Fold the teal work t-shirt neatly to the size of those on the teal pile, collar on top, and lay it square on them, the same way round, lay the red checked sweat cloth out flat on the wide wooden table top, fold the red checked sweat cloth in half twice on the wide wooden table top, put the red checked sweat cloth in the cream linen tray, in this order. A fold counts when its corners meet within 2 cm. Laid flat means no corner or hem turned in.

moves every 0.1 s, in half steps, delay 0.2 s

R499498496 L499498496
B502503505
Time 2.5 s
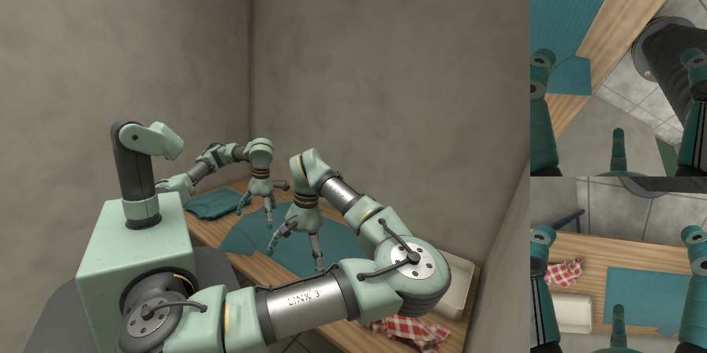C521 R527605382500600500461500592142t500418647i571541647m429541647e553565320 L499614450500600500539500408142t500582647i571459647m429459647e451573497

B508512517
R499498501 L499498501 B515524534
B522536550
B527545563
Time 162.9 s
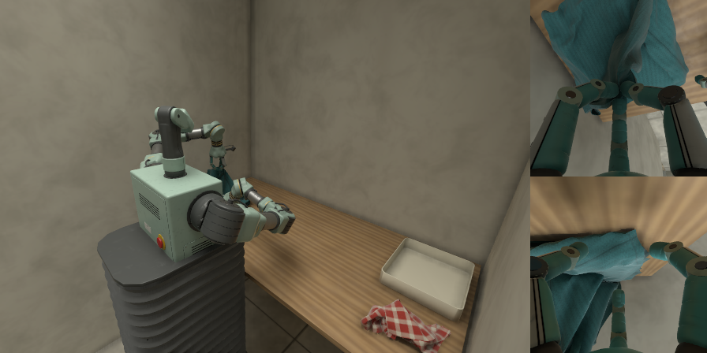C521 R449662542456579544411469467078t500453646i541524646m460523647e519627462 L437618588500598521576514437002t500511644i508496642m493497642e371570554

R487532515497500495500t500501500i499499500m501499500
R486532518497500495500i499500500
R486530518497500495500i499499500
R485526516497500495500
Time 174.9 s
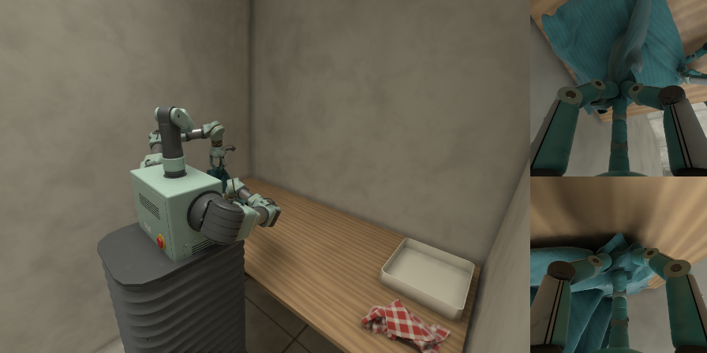C521 R443670551461584538409472468021t500482647i521511649m488508647e506624470 L437618588500598521576514437002t500511644i508496642m493497642e371570554

R501492496t500498500i500501499m497502500
Rt500494500i505503500m494503500
Rt500497500i503501500m497502500
R501494496t500494500i506503500m494503500
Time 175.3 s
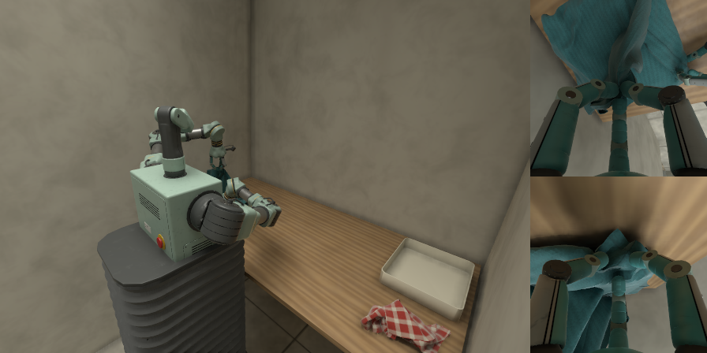C521 R443669551461584538409472468029t500478647i519512647m481511647e506624470 L437618588500598521576514437002t500511644i508496642m493497642e371570554

Rt500497500i502501500m497502500
R501492496t500494500i505503500m495503500
Rt500497500i503502500m497502500
R501494496t500494500i505503500m495503500
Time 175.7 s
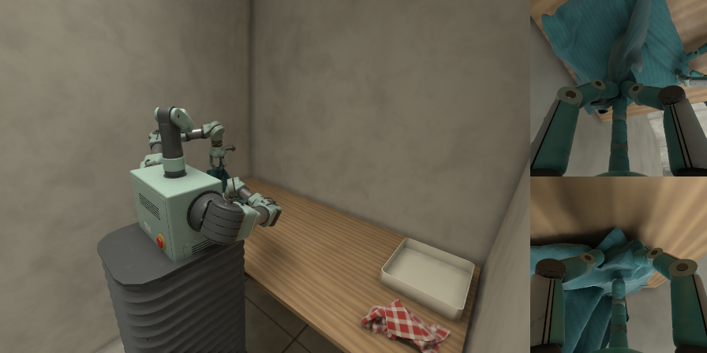C521 R443669551461584538409472468040t500472647i524514647m476514647e506624470 L437618588500598521576514437002t500511644i508496642m493497642e371570554

R501494496t500497500i503502500m497501500
R501494496t500494500i505503500m495503500
R501492496t500497500i503502500m497502500
Rt500494500i505503500m495503500
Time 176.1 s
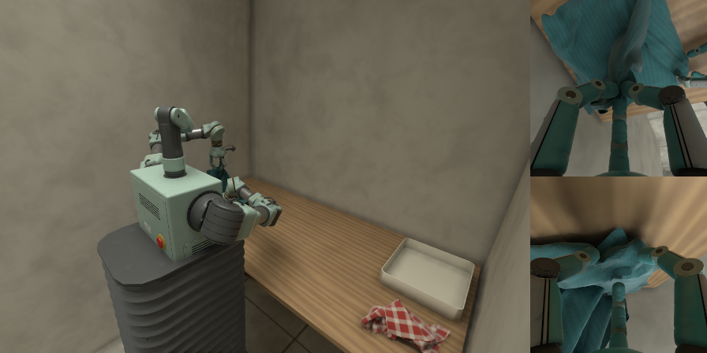C521 R444668551461584538409472468051t500466647i529517647m471517647e507624470 L437618588500598521576514437002t500511644i508496642m493497642e371570554

R501494496t500497500i503501500m497502500
R501494496t500495500i505503500m495503500
hold
hold
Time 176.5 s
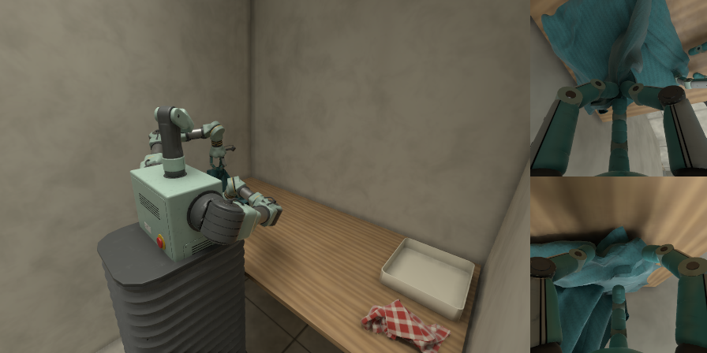C521 R444667550461584538409472468062t500460647i534519647m466520647e507623470 L437618588500598521576514437002t500511644i508496642m493497642e371570554

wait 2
L501496496
R503496495 L505496495 B500500501
R509496494 L511496493500502500500 B500501503
R515496493500502500500 L519496494500504500500 B500502506
R521496491500504500500 L525496492 B500503509
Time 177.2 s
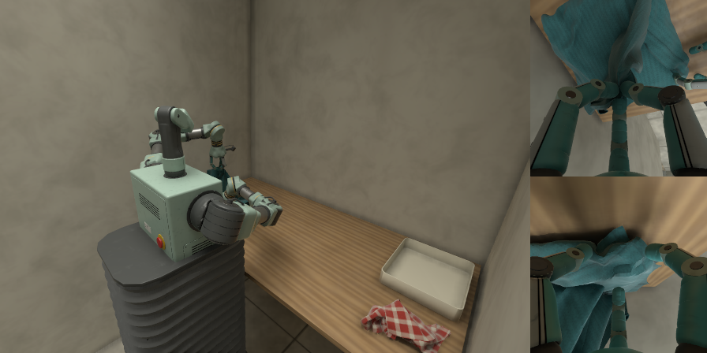C521 R444667550461584538409472468069t500458647i537521647m463521647e507623470 L437618588500598521576514437002t500511644i508496642m493497642e371570554

R527498490500506500500 L533496491500506500500 B500503512
R534498487500508500500 L541496489500506500500 B501504514
R540498486500508500500 L550496486502508500500 B501504516
R546498483500508500500 L556496485502508500500 B500505518
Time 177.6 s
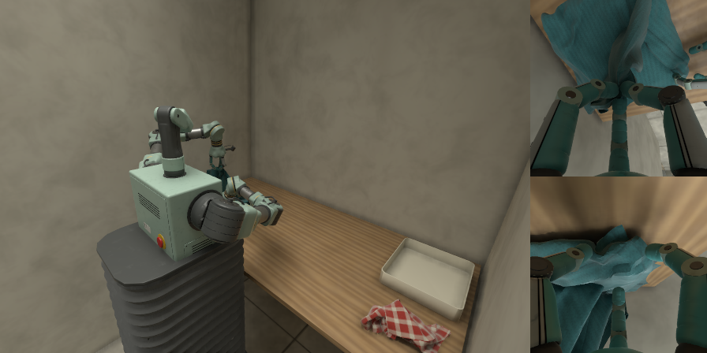C521 R443667550461584538410472468069t500458647i537521647m463521647e508623471 L437618588500598521576514437002t500511644i508496642m493497642e370569554

R548496483500508500500 L562498485500510500500 B500505520
R551496479502510500500 L564496483500510500500 B500506522
R556496480500512500500 L570498483500512500500 B501506523
R560498480500512500500 L574496482500512500500 B501506524
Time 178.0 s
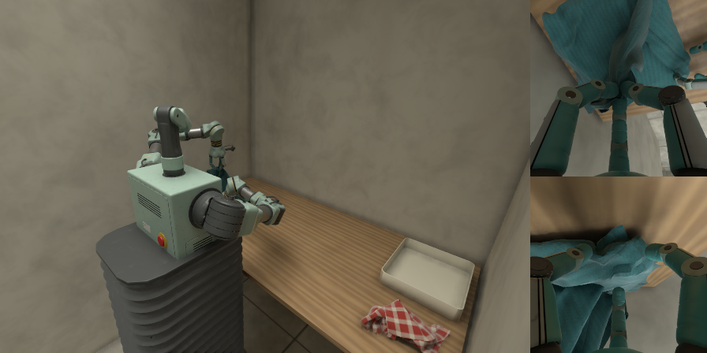C521 R443667551461584538410472467069t500458647i537521647m463521647e511624474 L437618588499598521576514437002t500511644i508496642m493497642e370568555

R562498479500512500500 L578496481500512498500 B501507524
R564498477500512500500 L580496480500512498500 B500507525
R562498477500512500500 L579496479502512498500 B500507525
R561496478500512500500 L577496481502512500500 B500506526
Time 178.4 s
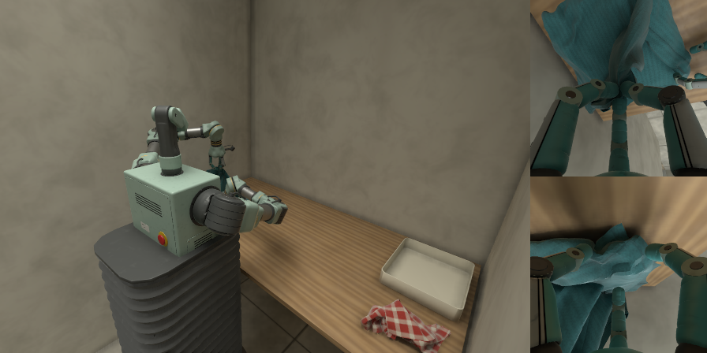C521 R443667551461584538410472467069t500458647i537521647m463521647e514625477 L436618588499598521576514437002t500511644i508496642m493497642e370566555

R563496477500512500500 L579496480502512500500 B501507525
R561496478500512500500 L578498482500512500500 B501507524
R560498481500510500500 L574498483500512500500 B501506523
R556498482500510500500 L568498482500512500500 B500506522
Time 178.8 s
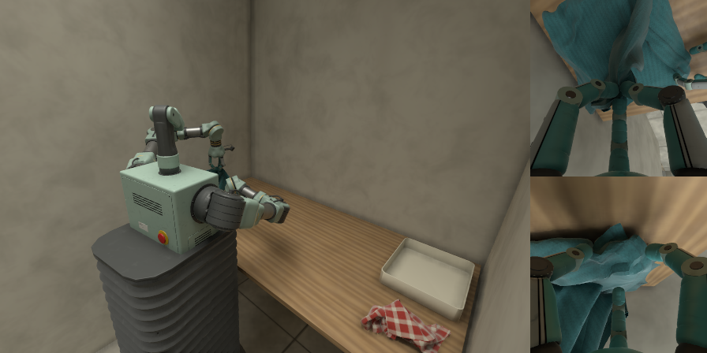C521 R443667550461584538410472467069t500458647i537521647m463521647e516626480 L436618588500598521577514437002t500511644i508496642m493497642e369565555

R552496481500510500500 L564494481500510500500 B500505521
R549496482500510500500 L561494482500510500500 B500505519
R541496484500508500500 L555496487500508498500 B501504517
R539498487500506500500 L551498487500508500500 B501504514
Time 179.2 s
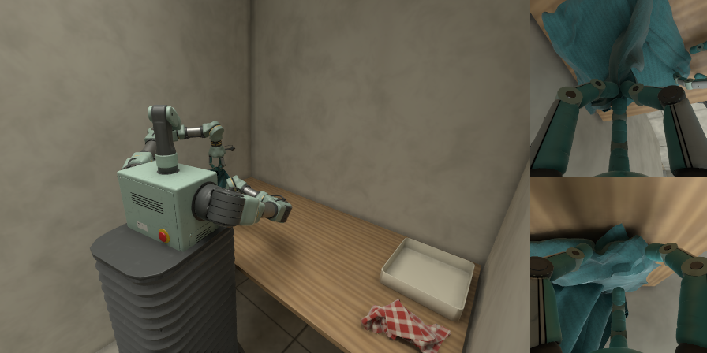C521 R443667551461584538410472468069t500458647i537521647m463521647e519627482 L436618588500598521576514437002t500511644i508496642m493497642e369565554

R533498488500506500500 L541498491500506500500 B500504512
R527498490 L533498491 B500503510
R519498490500504500500 L523496490502504500500 B500502508
R513496493 L517496492 B500501505
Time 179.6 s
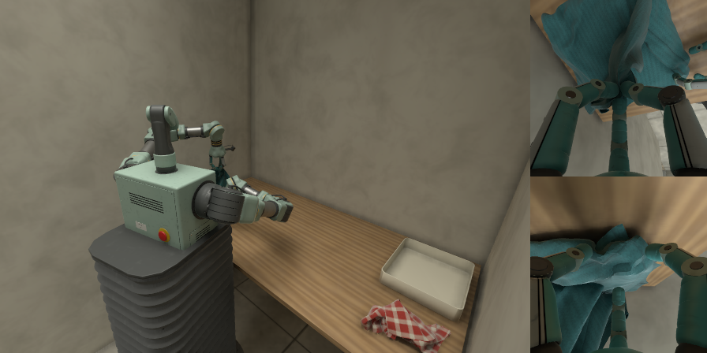C521 R443667551461584538410472468069t500458647i537521647m463521647e520627484 L437618588500598521576514437002t500511644i508496642m493497642e370564553

R509498495
hold
hold
hold
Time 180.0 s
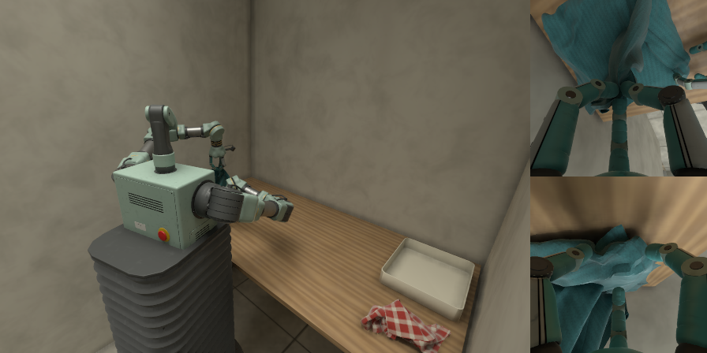C521 R443667550461584538409472468069t500458647i537521647m463521647e521628484 L437618588500598521576514437002t500511644i508496642m493497642e370564553

hold
R498494498498502498500
R498488498496504498500
R494482499492508495500
R492480501489512493500
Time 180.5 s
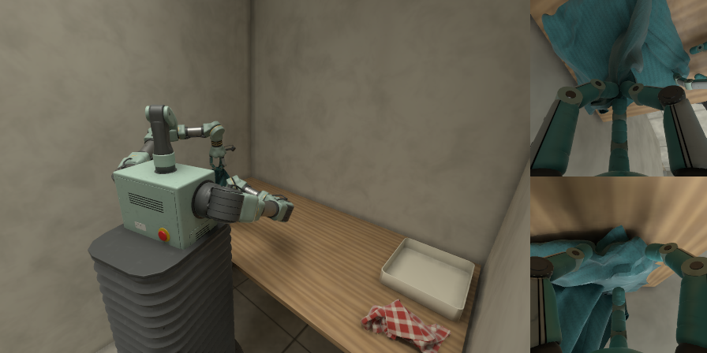C521 R444667550461584538409473468069t500458647i537521647m463521647e521627484 L437618588500598521576514437002t500511644i508496642m493497642e370564553

R488476503485516490500
R485474504483518488500
R479470506481520488500
R477472508479522488500
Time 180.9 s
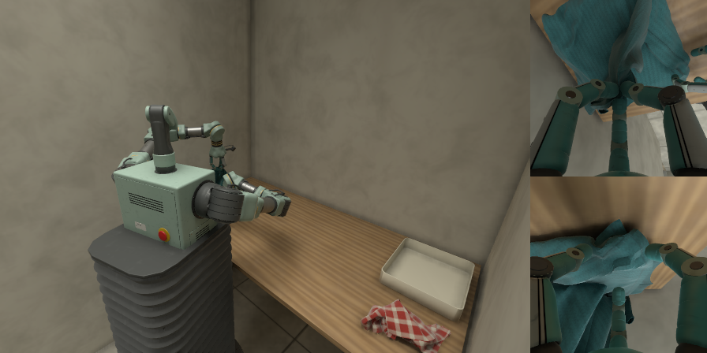C521 R442664551467588535406474477069t500458647i537521647m463521647e518623488 L437618588500598521576514437002t500511644i508496642m493497642e370564553

R475474507477524487500
R475476509477524485500
R473478509477524485500
R471482511477522485500
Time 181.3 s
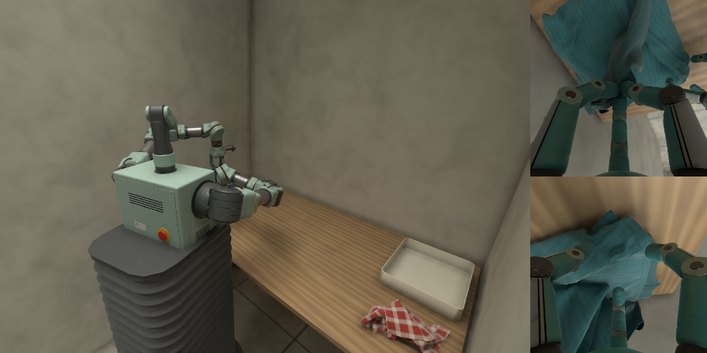C521 R439660552478594527403479492069t500458647i537521647m463521647e510615496 L437618588500598521576514437002t500511644i508496642m493497642e370564553

R466486512477522485500
R464490512477522485500
R464492512479522486500
R467494510479522488500
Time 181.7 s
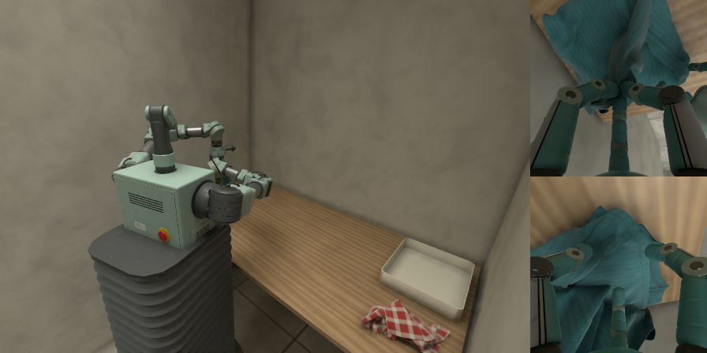C521 R434658555489598516401487507069t500458647i537521647m463521647e498608503 L437618588500598521576514437002t500511644i508496642m493497642e371564553

R471496511483518490500
R475498509485516490500
R479498506489512493500
R483498504492510495500
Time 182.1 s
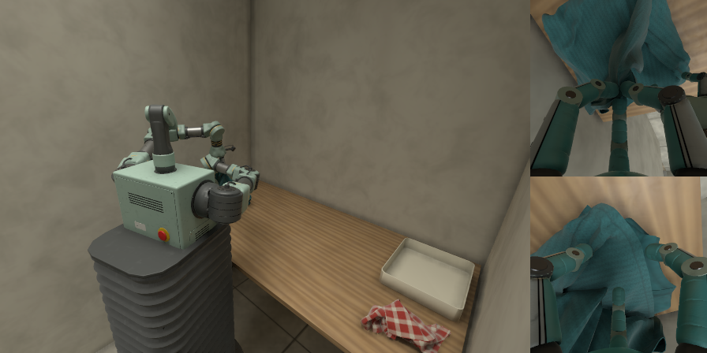C521 R428658557497600505402496520069t500458647i537521647m463521647e484602507 L437618588500598521576514437002t500511644i508496642m493497642e371564553

hold
hold
hold
hold
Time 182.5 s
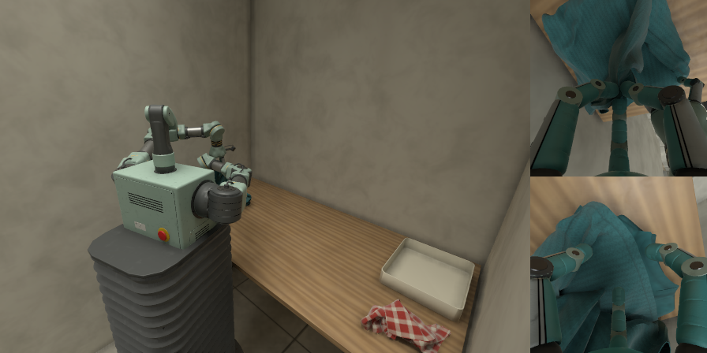C521 R426658558500600500403500525069t500458647i537521647m463521647e476600508 L437618588500598521576514437002t500511644i508496642m493497642e371564553

R502502496
R500506496
R500514496
R500520496
R503526494
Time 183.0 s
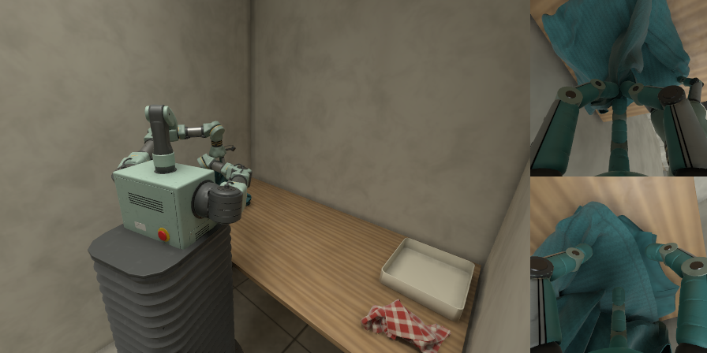C521 R426659558500600500403500525069t500458647i537521647m463521647e476600508 L437618588500598521576514437002t500511644i508496642m493497642e371564553

R503530494
R503532494
R503532494
R502530496500500498500
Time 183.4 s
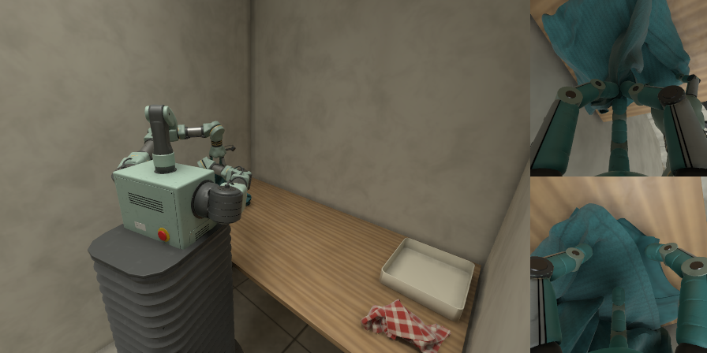C521 R426663558500600500403500525069t500458647i537521647m463521647e476603507 L437618588500598521576514437002t500511644i508496642m493497642e371564553

R502526496
R503522494
R503514494
R503512494
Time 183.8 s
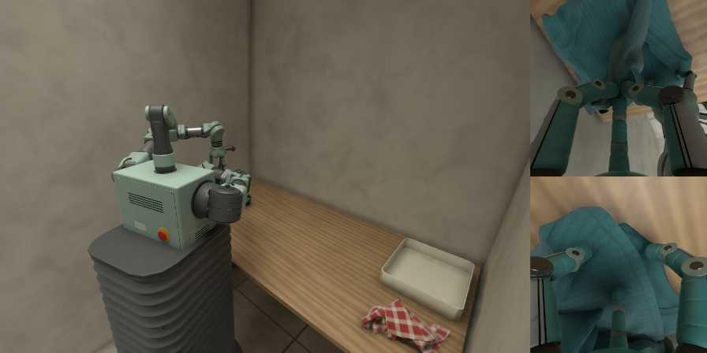C521 R426669558500600500403500525069t500458647i537521647m463521647e475606507 L437618588500598521576514437002t500511644i508496642m493497642e371564553

Rt500500499m501500500
hold
Ri499500500m501499501
hold
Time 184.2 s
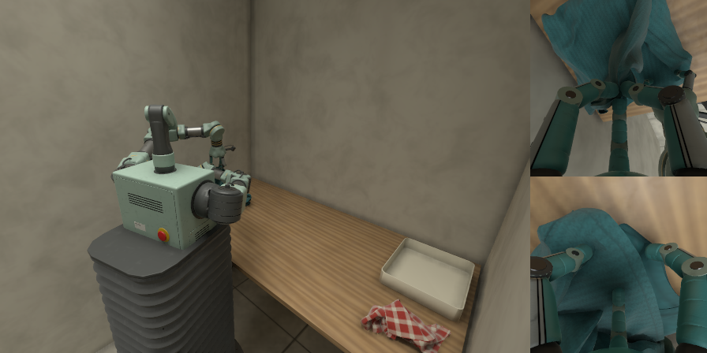C521 R426669557501600501403500525069t500458646i537521647m463522646e475607506 L437618588500598521576514437002t500511644i508496642m493497642e371564553

Ri498499499
Rt500507499i490494497m509495499
Rt500516497i480488494m519489495
Rt500524494i473484490m529483490
Rt500518496i482490494m522487493
Rt500511499i493496499m509495499
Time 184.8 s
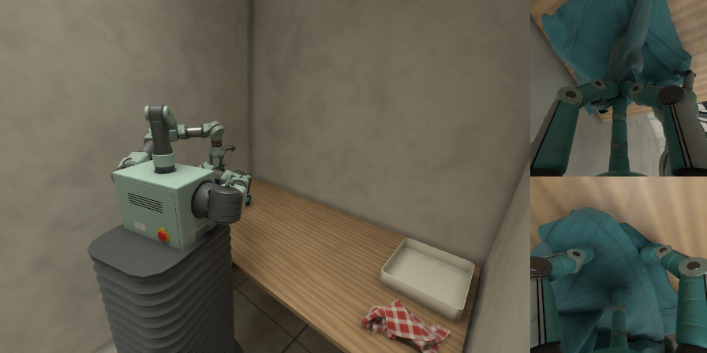C521 R426669558501600502403500525055t500463645i527516644m468519645e475607506 L437618588500598521576514437002t500511644i508496642m493497642e371564553

Rt500503502i502501504m498501504
Rt500501502i504502504m496502504
Rt500498502i507504504m494504504
Rt500492503i512507504m488507504
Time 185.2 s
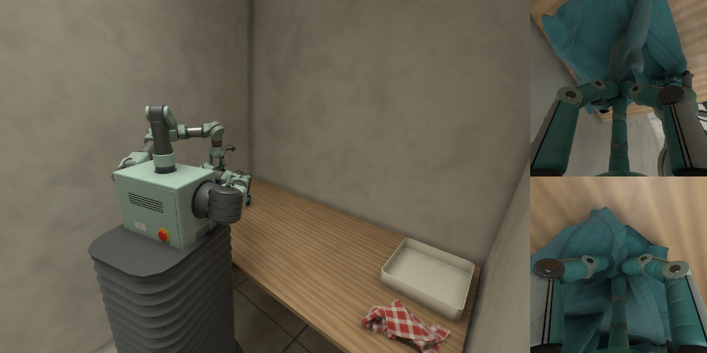C521 R427670557501600500403501526018t500478643i512507641m487507641e475607506 L437618588500598521576514437002t500511644i508496642m493497642e371564553

Rt500488503i515509504m485509504
Rt500487503i512507502m485509504
Rt500487503i510506502m486509504
Rt500488502i507504501m486509503
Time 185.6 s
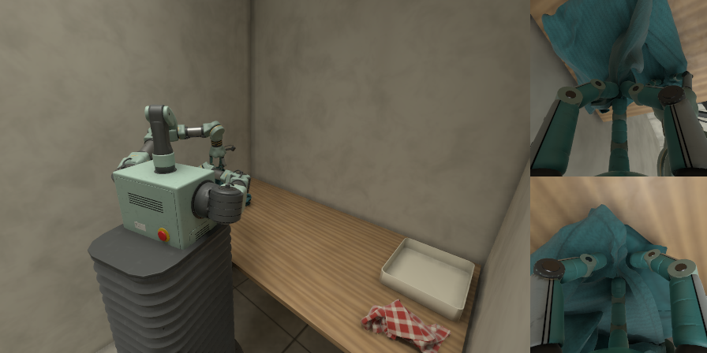C521 R426670557501600500403501525033t500475644i522513645m480511644e474607506 L437618588500598521576514437002t500511644i508496642m493497642e371564553

Rt500489502i506503501m486509503
Rt500495502i501501501m494505503
Rt500504500i493496498m504499500
Rt500512497i483490494m514493496
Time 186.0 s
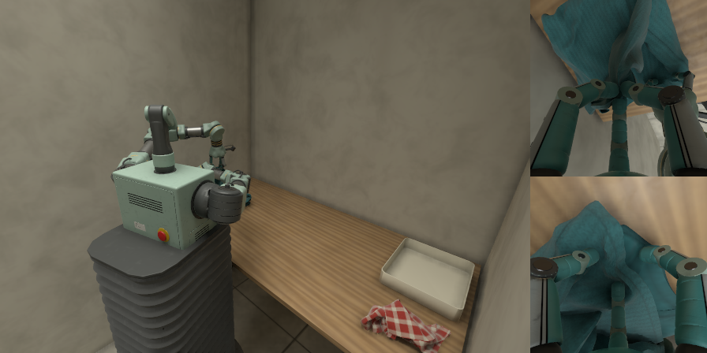C521 R426669557501600500403501525052t500465646i531518646m473515645e475607506 L437618588500598521576514437002t500511644i508496642m493497642e371564553

Rt500519494i476486490m522488491
Rt500519493i479488490m521487490
Rt500513497i489494496m512493496
Rt500503501i500500502m501499502
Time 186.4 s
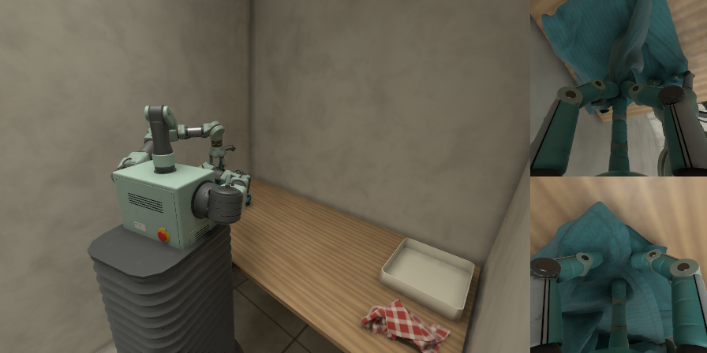C521 R427670557501600500403501526026t500474643i517510642m484509641e475607506 L437618588500598521576514437002t500511644i508496642m493497642e371564553

Rt500499503i502502504m498502504
Rt500496503i505504504m495504504
Rt500491504i510506505m489507505
Rt500489504i513508505m485509505
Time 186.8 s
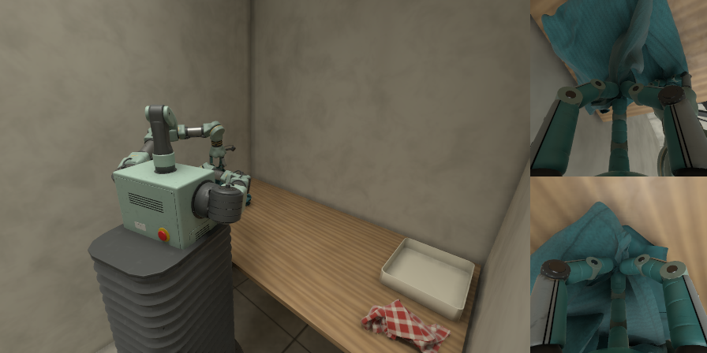C521 R427670557501600500403501526009t500484642i510505640m492504640e475607506 L437618588500598521576514437002t500511644i508496642m493497642e371564553

Rt500488504i512507504m486508504
R500504496500500502500t500488504i511507504m487508504
R502506496t500489504i510506503m488507504
Rt500489504i510506503m489507504
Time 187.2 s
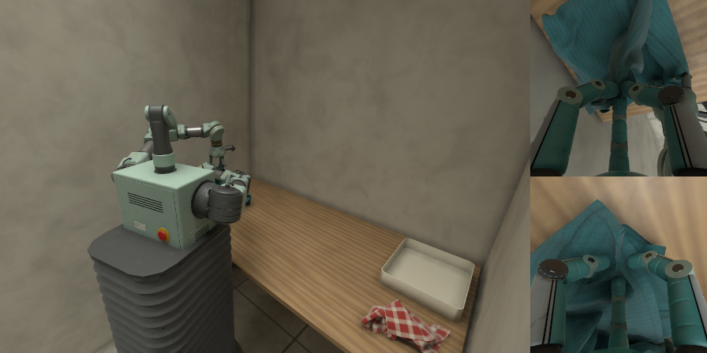C521 R426670557501600500403501525026t500478644i519511644m482510644e475607506 L437618588500598521576514437002t500511644i508496642m493497642e371564553

Rt500494503i505503502m494504503
Rt500501500i495497499m503499500
Rt500507498i488493496m510495497
Rt500510496i484491493m514492494
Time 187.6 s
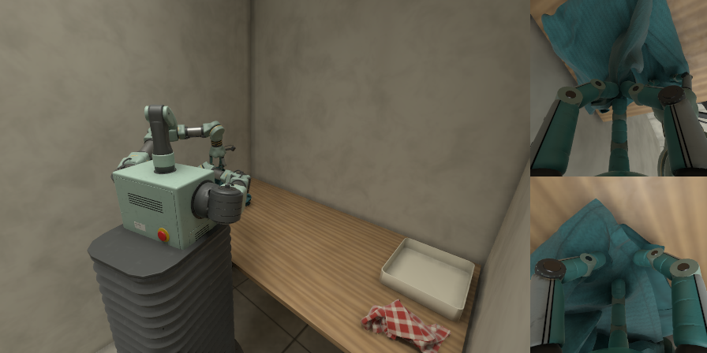C521 R426669557500600500403500525036t500475646i524514646m478513645e475607506 L437618588500598521576514437002t500511644i508496642m493497642e371564553

Rt500512496i485491493m514491493
Rt500513495i487492493m513492493
Rt500508498i494496498m506496498
Rt500501501i499500501m501500501
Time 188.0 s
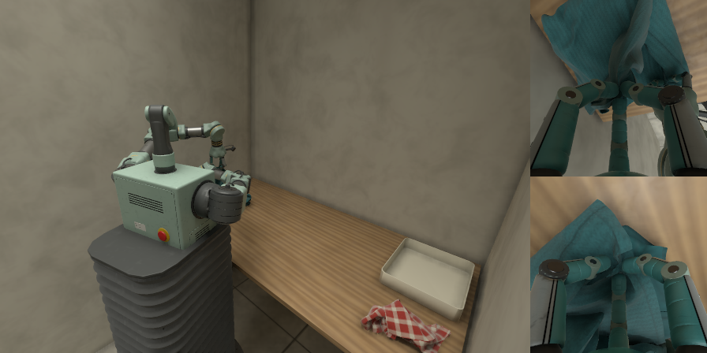C521 R427670557501600500403501526010t500483642i509505640m490506641e475607506 L437618588500598521576514437002t500511644i508496642m493497642e371564553

Rt500499503i502502503m498502503
Rt500498503i504503504m497503503
Rt500497502i504503503m496503503
Rt500497503i504503503
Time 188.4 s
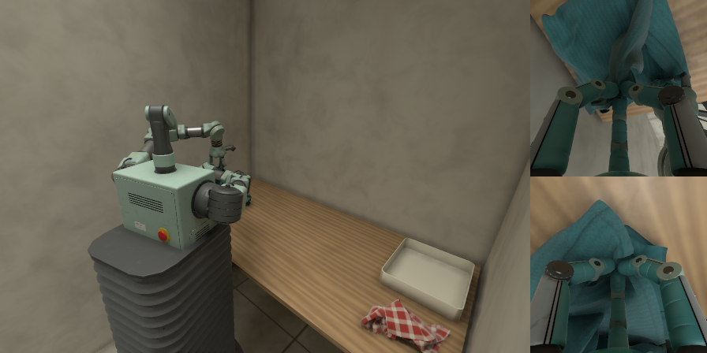C521 R427670557501600500403501526005t500486642i508504641m491504641e475607506 L437618588500598521576514437002t500511644i508496642m493497642e371564553

Ri503502502m497502502
Rt500496503i503502502m496503503
hold
hold
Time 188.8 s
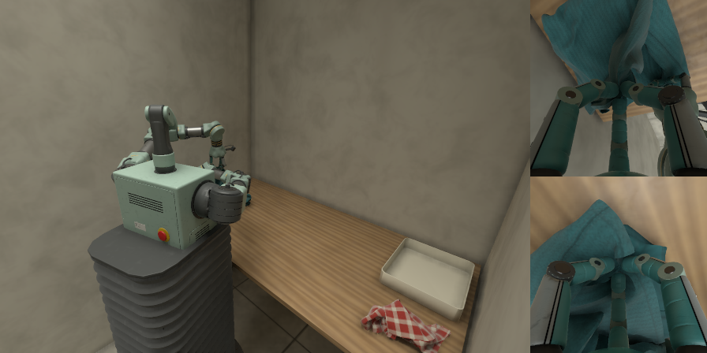C521 R426670557501600500403500525011t500486644i511506644m489506643e475607506 L437618588500598521576514437002t500511644i508496642m493497642e371564553

Ri503502502
Rt500495502i504503502m496503502
Rt500494502i506504502m494504502
Rt500493502i507504502m493504502
Rt500492503i507504502m493505503
Rt500492503i507504502m492505503
Rt500496502i502501501m497502502
Rt500501500i495497498m504498499
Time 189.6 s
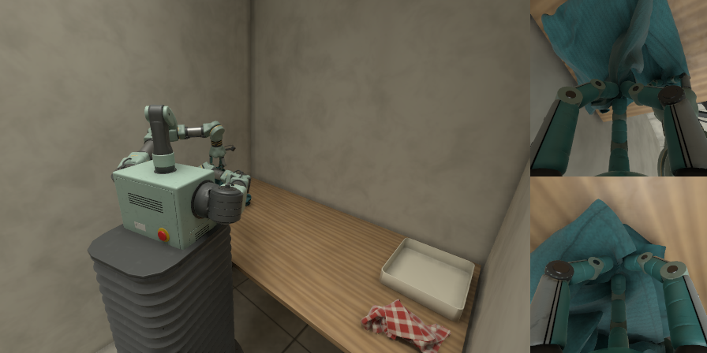C521 R426670558500600500403500525017t500484644i514508645m486508644e475607506 L437618588500598521576514437002t500511644i508496642m493497642e371564553

Rt500507498i488493495m511494495
Rt500510496i484491492m515492492
Rt500514494i482490489m517490489
Rt500512494i485492490m515492490
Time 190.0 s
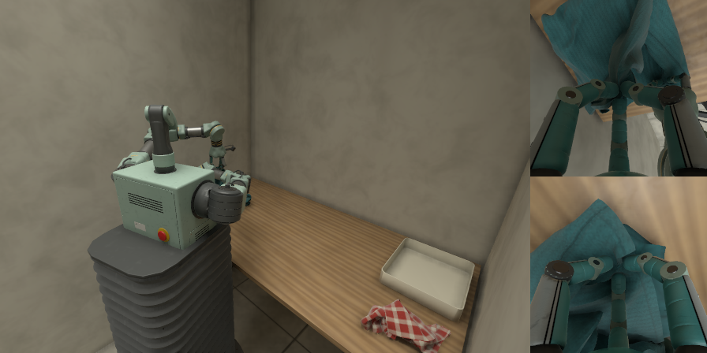C521 R426670557500600500403500525011t500485644i511506643m489506643e475607506 L437618588500598521576514437002t500511644i508496642m493497642e371564553

Rt500517491i480489485m520489485
Rm521489485
Rt500518490i478488483m522488484
Rt500518489i478488482m523488483
Rt500519489m523488482
Ri477488481
hold
hold
hold
Ri477487481
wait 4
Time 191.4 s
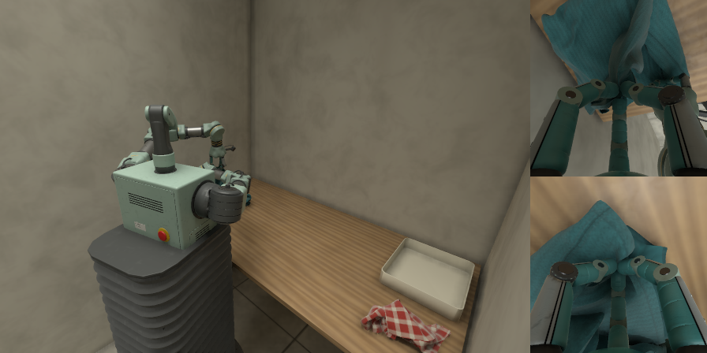C521 R427670557501600500403501526001t500489643i506503642m493504642e475607506 L437618588500598521576514437002t500511644i508496642m493497642e371564553

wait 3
R498498496
R501492494
R503482492
R507470491m523487482
R509460491
R511454489t500519488
R511452489
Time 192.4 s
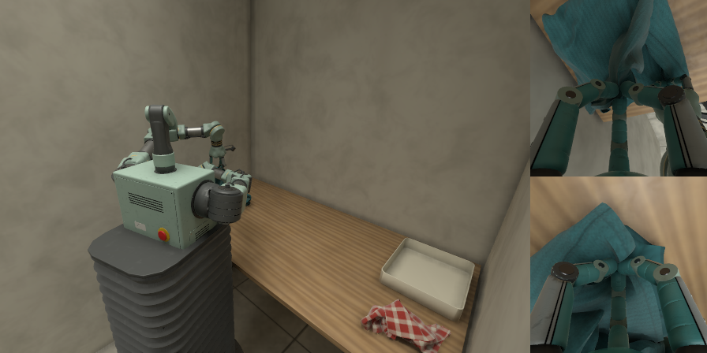C521 R427668557500600500403500525001t500490643i506504642m493504642e476606507 L437618588500598521576514437002t500511644i508496642m493497642e371564553

R511450489
R509454491
R509458491
R507466493
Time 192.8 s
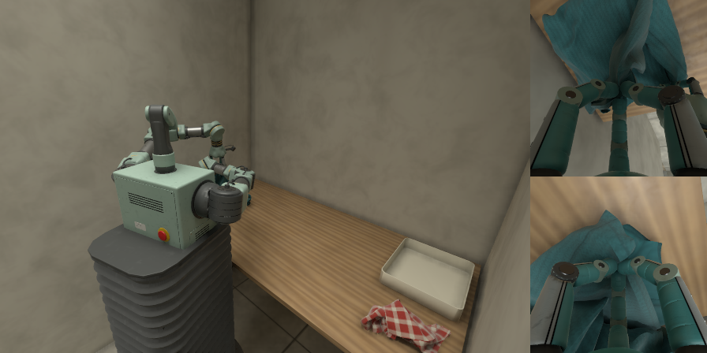C521 R428661556500600500403500525001t500490643i506503642m493504642e480602507 L437618588500598521576514437002t500511644i508496642m493497642e371564553

R507474493
hold
hold
R500496496
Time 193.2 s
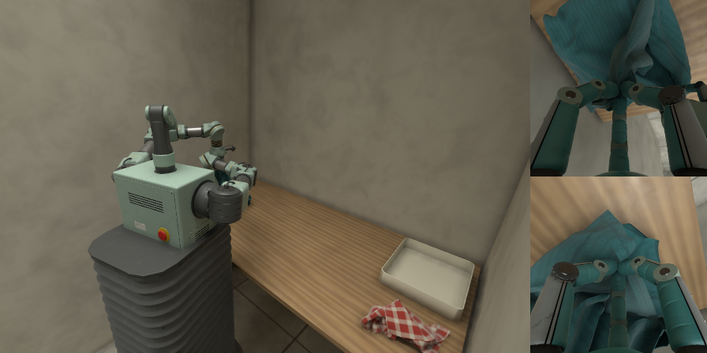C521 R430655555500600500403500525001t500490643i506503642m493504642e482598507 L437618588500598521576514437002t500511644i508496642m493497642e371564553

hold
R500496496
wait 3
R509496493500498500500 L500496496500502500500
R517496488500496500500
R530494483500494500500 L501494494500504502500
